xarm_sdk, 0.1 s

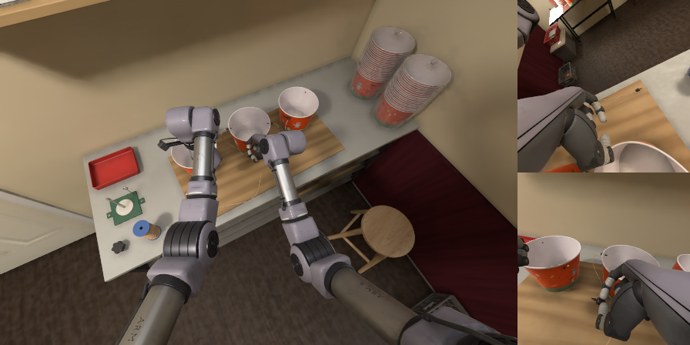R 609 -85 152, -11 45 -89, 99 6 -9, 0, tips 15 36 108, 22 55 110, 5 46 62, -12 43 56, -28 41 51. L 592 89 184, 35 15 -93, 83 42 38, 9, tips 15 -29 108, 22 -63 109, 5 -43 74, -11 -40 66, -27 -38 59. Base. Camera 219 -16 859, 41 -10 -91, -24 -97 0
right.set_servo_cartesian([608.9, -85.4, 152.3, -174.1, -26.7, 91.0])
right.set_gripper_position(0)
right.move_thumb(14.9, 35.6, 108.4)
right.move_index(21.5, 54.6, 110.3)
right.move_middle(5.0, 45.7, 62.0)
right.move_ring(-11.8, 43.3, 55.6)
right.move_little(-27.9, 41.0, 50.7)
left.set_servo_cartesian([592.2, 88.7, 184.4, 157.8, 1.5, 116.4])
left.set_gripper_position(79)
left.move_thumb(15.3, -29.3, 108.3)
left.move_index(22.4, -63.4, 109.5)
left.move_middle(5.0, -43.2, 74.3)
left.move_ring(-11.3, -40.2, 65.5)
left.move_little(-27.1, -37.9, 59.0)
base.move(0.0, 0.0, 0.0)

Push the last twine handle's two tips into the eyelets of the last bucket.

right.set_servo_cartesian([608.0, -83.1, 151.8, -174.1, -26.8, 91.0])
right.move_thumb(17.0, 46.0, 103.4)
right.move_index(20.5, 41.8, 101.4)
right.move_ring(-11.8, 43.3, 55.7)
right.move_little(-27.9, 41.0, 50.8)
left.set_servo_cartesian([591.4, 91.0, 184.2, 157.8, 1.4, 116.4])
left.set_gripper_position(78)
left.move_thumb(15.8, -29.6, 107.8)
left.move_index(22.5, -63.3, 109.4)
left.move_middle(5.0, -43.3, 73.6)
left.move_ring(-11.6, -40.7, 65.3)
left.move_little(-27.5, -38.3, 59.0)
base.move(0.2, -0.4, 0.0)
